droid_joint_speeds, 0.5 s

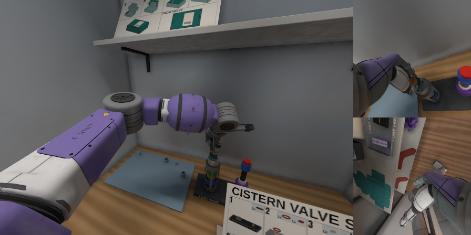R joints -22 30 -10 104 -100 42 -116, 140 -107 677, 11 99 -12, 17 -14 -97, 96, tips 15 -12 123, 21 106 124, 4 106 125, -13 107 122. L joints 130 34 -104 90 65 -83 91, 616 169 1049, 0 0 -100, -84 -54 0, 14, tips 15 -32 124, 24 -59 125, 7 -61 125, -10 -41 61. Torso joints 441. Base. Head 35 20. Camera 159 53 1365, 77 54 -34, 57 -82 0

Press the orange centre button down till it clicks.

[0.00, 0.00, 0.00, 0.00, 0.00, 0.00, 0.00, 0.00, 0.000, 0.000, 0.000, 0.000, 0.000, 0.000, 0.000, 0.000, 0.000, 0.000, 0.000, 0.000, 0.00, -0.01, 0.00, 0.02, 0.00, -0.01, 0.02, 1.00, 0.002, -0.003, 0.000, 0.000, 0.000, 0.000, 0.000, 0.000, 0.000, 0.000, -0.003, -0.005, 0.000, 0.000, 0.000, 0.000, 0.00, 0.00]
